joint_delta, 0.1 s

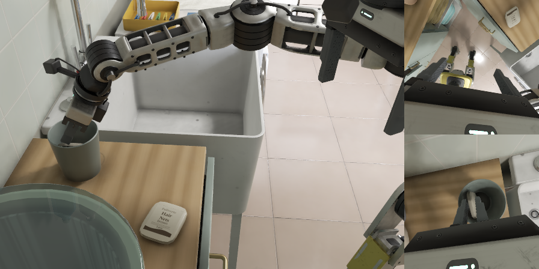R joints 95 42 -111 41 -90 55 -151, 659 -491 123, 44 -25 -87, -44 -90 4, 18. L joints 138 1 -95 75 138 -98 75, 335 -64 398, 0 0 -100, 0 -100 0, 110. Torso joints 436. Camera 680 230 668, -33 -70 -63, -91 41 1

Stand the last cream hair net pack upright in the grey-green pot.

R549501468530516542546500 L500500500501500501500500
